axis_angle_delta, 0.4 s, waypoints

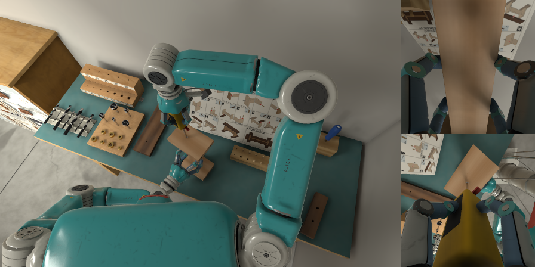R 376 -76 438, 0 0 -100, -69 73 0, 34, tips 0 -25 121, 24 0 121, 0 23 122, -24 0 122. L 368 -93 139, 78 -62 0, 44 55 -71, 79, tips 0 47 123, 45 0 122, 0 -45 122, -48 0 123. Base. Camera 28 -166 1025, 44 4 -90, -4 -100 -7

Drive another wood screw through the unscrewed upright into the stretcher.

right position: 0.1 -0.2 -1.3; rotation: -0.05 0.21 -0.98 1.7; gripper: 2.0; thumb: 0.0 3.9 -3.0; index: -4.8 0.0 -4.8; middle: 0.0 -4.7 -5.0; ring: 4.8 0.4 -4.9
left position: 0.0 0.0 0.0; rotation: 0.91 -0.40 0.10 0.9; gripper: 6.5; thumb: 0.0 -4.0 -1.3; index: -5.9 -0.8 -3.9; middle: 0.7 6.0 -3.9; ring: 5.3 -0.5 -2.6
base: -0.1 0.0 -0.1
